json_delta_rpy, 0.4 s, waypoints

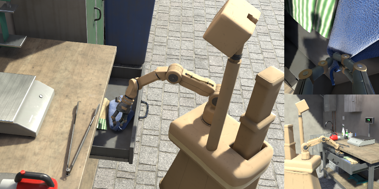R 370 363 50, -6 57 -82, -20 -81 -55, 0, tips 0 -4 120, 10 9 122, -10 11 122. Camera -696 1176 1397, 56 -51 -65, -64 -77 6

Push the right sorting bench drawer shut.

{"arm": {"position": {"x": -12.1, "y": -9.6, "z": 89.7}, "rotation": {"roll": -1.2, "pitch": 3.2, "yaw": -4.3}, "grip": 0.39, "thumb": {"thumb_x": 0.0, "thumb_y": -23.7, "thumb_z": 1.8}, "index": {"index_x": 0.0, "index_y": 17.4, "index_z": 0.5}, "middle": {"middle_x": 0.0, "middle_y": 15.8, "middle_z": 1.3}}}
